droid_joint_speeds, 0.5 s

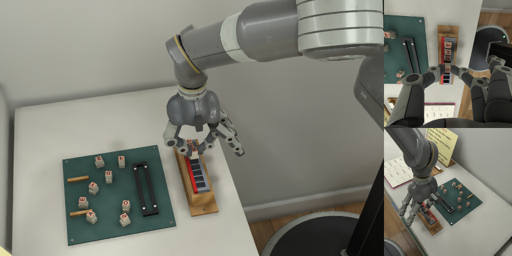R joints -25 60 -58 120 56 59 93, 468 -180 102, -3 0 -100, -99 13 3, 9, tips 0 -18 175, 30 98 175, 0 14 177, -30 99 175. Torso joints 861. Camera 749 579 1001, -24 -65 -72, -94 33 1

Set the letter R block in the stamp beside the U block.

[0.01, 0.01, 0.02, 0.00, 0.02, -0.01, -0.01, 1.00, 0.000, 0.000, 0.000, 0.000, 0.000, 0.000, 0.000, 0.000, 0.000, 0.000, 0.000, 0.000, 0.000]
